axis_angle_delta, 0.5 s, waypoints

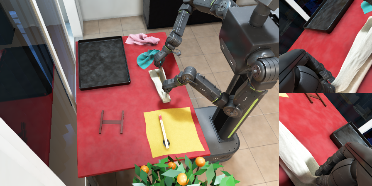R 406 -231 71, 0 0 -100, 97 26 0, 0, tips 12 31 106, 21 40 105, 6 42 107, -9 36 47, -18 35 42. L 401 -25 81, 0 0 -100, -94 34 0, 0, tips 12 -29 105, 20 -40 105, 5 -41 106, -8 -36 47, -18 -35 43. Base. Camera 705 749 1161, -10 -58 -81, -99 16 1

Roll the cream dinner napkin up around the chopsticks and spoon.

right position: 4.6 0.1 -0.7; rotation: -0.36 0.93 -0.02 2.8; thumb: 0.2 1.7 -0.6; index: -0.2 -0.6 -0.2; middle: -0.1 -0.8 -0.4; ring: 0.0 -0.1 0.0; little: 0.0 -0.1 0.0
left position: 5.1 0.0 -0.8; rotation: -0.16 -0.94 0.31 0.2; thumb: 0.1 -1.5 -0.5; index: -0.3 0.7 -0.3; middle: -0.1 0.7 -0.4; ring: 0.0 0.0 0.0; little: 0.0 0.0 0.0
base: 0.0 0.0 0.0
